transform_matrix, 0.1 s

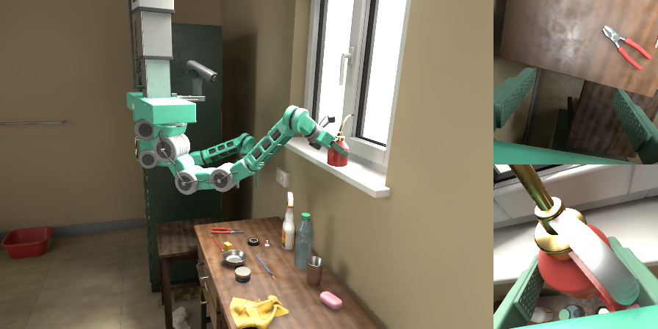R 539 -662 557, 83 -8 -56, -9 -100 0, 75. L 478 -29 223, -4 -21 -98, -99 15 1, 104. Base. Camera -392 -1670 875, 45 85 -28, 89 -46 3
right matrix: 0.554 -0.092 0.827 0.539 -0.051 -0.996 -0.077 -0.662 0.831 0.000 -0.556 0.557; gripper: 0.075
left matrix: -0.146 -0.988 -0.043 0.478 -0.966 0.152 -0.207 -0.029 0.211 0.011 -0.977 0.223; gripper: 0.104
base: 0.000 0.000 0.000

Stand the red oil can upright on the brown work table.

right matrix: 0.549 -0.162 0.820 0.485 -0.090 -0.987 -0.134 -0.657 0.831 0.000 -0.556 0.551; gripper: 0.066
left matrix: -0.146 -0.988 -0.042 0.478 -0.966 0.152 -0.207 -0.029 0.211 0.010 -0.977 0.224
